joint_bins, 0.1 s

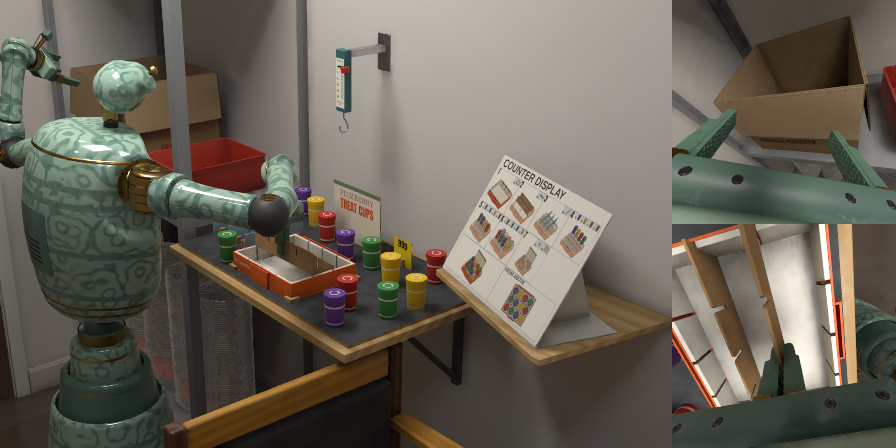R joints 92 65 -84 125 -130 113 -70, 402 -279 88, 0 -2 -100, -100 -6 0, 3. L joints 143 119 -52 115 131 -132 19, 185 631 423, 82 41 -41, 16 -83 -53, 110. Torso joints 305. Base. Camera -747 -2234 1033, 52 77 -36, 83 -56 -1

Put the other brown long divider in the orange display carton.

128 127 128 127 128 128 128 0 128 128 128 128 128 128 128 255 128 128 128 128
